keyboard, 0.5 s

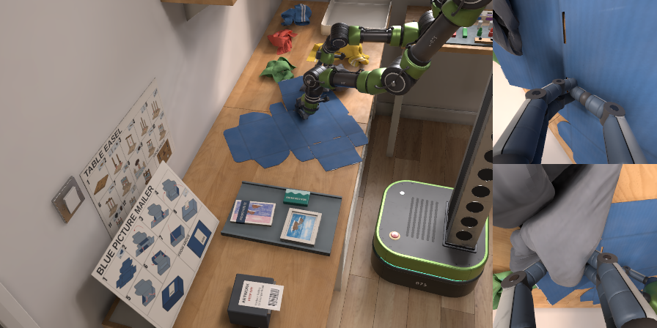R 212 1159 1675, -20 96 -20, 31 -13 -94, 9, tips 0 -30 144, 12 -4 144, -12 -4 144. L 110 1205 1539, -29 75 59, 13 64 -76, 0, tips 0 1 143, 12 -5 146, -12 -4 146. Base. Camera 1221, -7 70 72, 100 10 0

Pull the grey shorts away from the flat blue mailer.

R> x8 L> f3 s1 thumb 0 -2 -1 index 0 2 -1 middle 0 2 0
